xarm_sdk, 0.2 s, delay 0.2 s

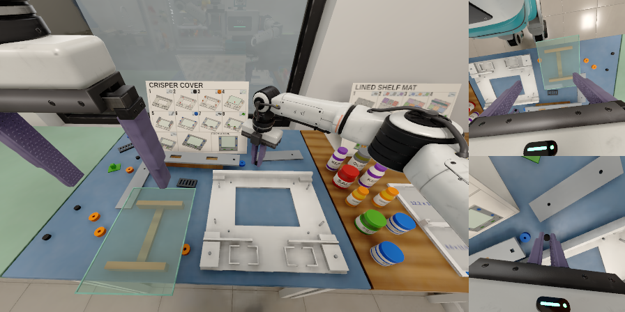R 578 -78 41, 0 0 -100, -56 -83 0, 15. L 290 180 312, 0 0 -100, 0 100 0, 128. Base. Camera 151 2 498, 71 2 -71, 2 -100 0
right.set_servo_cartesian([577.7, -78.5, 40.6, -179.8, 0.1, -34.3])
right.set_gripper_position(99)
left.set_servo_cartesian([290.2, 180.0, 311.6, -180.0, 0.0, 179.9])
left.set_gripper_position(850)
base.move(0.0, 0.0, 0.0)

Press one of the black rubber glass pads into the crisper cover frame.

right.set_servo_cartesian([537.4, -26.5, 76.0, -179.7, 0.3, -26.5])
right.set_gripper_position(0)
left.set_servo_cartesian([290.1, 180.1, 311.6, -180.0, 0.0, 179.9])
base.move(-0.1, 0.0, 0.0)
